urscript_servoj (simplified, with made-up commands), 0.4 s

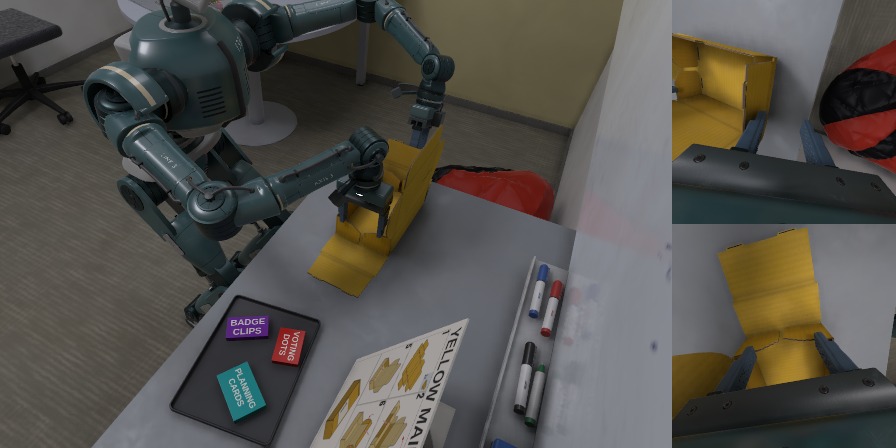R joints 79 20 -74 80 77 -100 -31, 517 -76 822, 1 1 -100, -100 3 -1, 81. L joints 106 46 -115 84 122 -65 25, 532 208 840, 3 -39 -92, 6 92 -39, 48. Torso joints 258. Base. Camera 773 -712 1531, -31 62 -72, 88 47 3
right: servoj([1.3767, 0.3497, -1.2919, 1.4031, 1.3523, -1.7380, -0.5347])
right: rq_move(66)
left: servoj([1.8432, 0.7969, -2.0013, 1.4577, 2.1340, -1.1308, 0.4352])
left: rq_move(144)
set_torso([0.258])
set_base([0.000, 0.000, 0.0000])

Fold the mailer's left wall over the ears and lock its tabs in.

right: servoj([1.3501, 0.3487, -1.3100, 1.3960, 1.3337, -1.7088, -0.5383])
right: rq_move(65)
left: servoj([1.9269, 0.7358, -2.0685, 1.5523, 2.0307, -1.0574, 0.5886])
set_base([0.000, 0.000, 0.0002])
